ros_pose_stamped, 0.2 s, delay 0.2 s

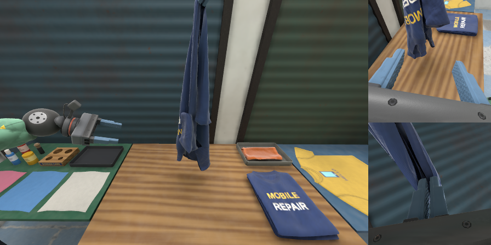R 666 -54 1667, 60 53 -60, -39 85 35, 4. L 570 262 1255, 28 -88 -37, -94 -18 -28, 70. Base. Head 0 29. Camera 151 3 1533, 87 0 -48, 0 -100 0
right_pose: {position: {x: 0.6659, y: -0.0537, z: 1.6668}, orientation: {x: -0.117, y: 0.888, z: 0.248, w: 0.369}}
right_gripper: {position: 0.0041}
left_pose: {position: {x: 0.5699, y: 0.2623, z: 1.2545}, orientation: {x: 0.587, y: -0.584, z: 0.496, w: 0.260}}
left_gripper: {position: 0.0700}
base: {forward: 0.0000, left: 0.0000, turn_left: 0.000}
head: {pan: 0.002, tilt: 0.500}

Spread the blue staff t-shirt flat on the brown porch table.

right_pose: {position: {x: 0.6659, y: -0.0538, z: 1.6670}, orientation: {x: -0.118, y: 0.887, z: 0.249, w: 0.370}}
right_gripper: {position: 0.0000}
left_pose: {position: {x: 0.5700, y: 0.2624, z: 1.2544}, orientation: {x: 0.587, y: -0.584, z: 0.496, w: 0.260}}
